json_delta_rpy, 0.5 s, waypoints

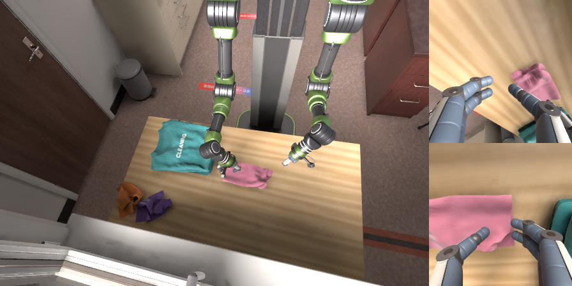R 535 -149 822, 0 1 -100, 0 -100 -1, 36, tips 0 -27 146, 12 26 147, -12 26 147. L 475 139 912, 0 -18 -98, 70 -70 12, 25, tips 0 22 145, 12 -21 146, -12 -20 147. Base. Camera 951 5 2022, -41 -19 -89, -21 97 -11

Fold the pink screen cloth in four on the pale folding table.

{"right": {"position": {"x": -1.0, "y": -1.1, "z": -24.2}, "rotation": {"roll": 0.6, "pitch": 0.1, "yaw": 0.1}, "grip": 0.29, "thumb": {"thumb_x": 0.0, "thumb_y": -0.1, "thumb_z": 0.0}, "index": {"index_x": 0.0, "index_y": 0.1, "index_z": -0.1}, "middle": {"middle_x": 0.0, "middle_y": 0.1, "middle_z": -0.1}}, "left": {"position": {"x": 0.1, "y": -0.1, "z": 0.0}, "thumb": {"thumb_x": 0.0, "thumb_y": 0.2, "thumb_z": -0.1}, "index": {"index_x": 0.0, "index_y": 0.4, "index_z": -0.1}, "middle": {"middle_x": 0.0, "middle_y": 0.2, "middle_z": 0.1}}}
